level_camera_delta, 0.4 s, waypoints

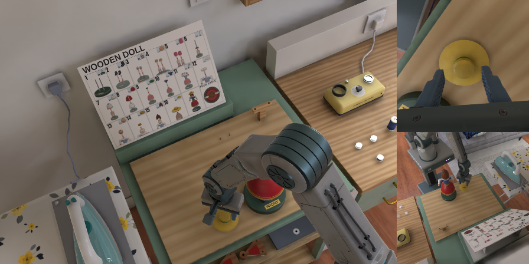R -35 1139 481, 1 100 -1, -94 1 34, 51. Camera 1201, -8 82 56, 100 10 0

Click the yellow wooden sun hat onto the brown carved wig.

R499530502
